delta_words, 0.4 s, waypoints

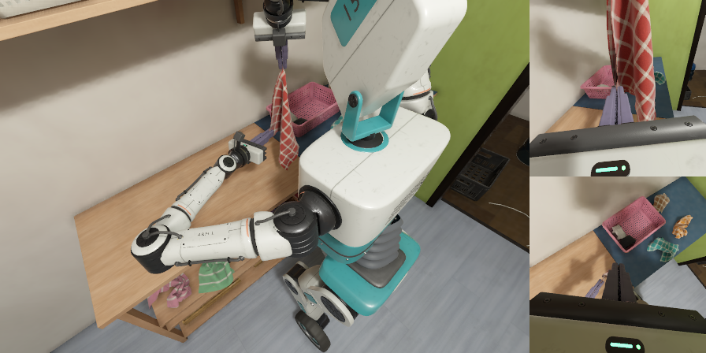R 27 325 749, 5 88 48, 99 0 -10, 2. L -33 567 716, 54 19 82, 84 0 -55, 2. Base. Camera 773, -7 75 66, 100 9 0

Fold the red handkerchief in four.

R right 12 down 14 tipnear 8 cw 8 tipleft 2 close 2 L left 23 up 13 near 28 tipnear 7 cw 4 tipleft 6 close 2 B500500500
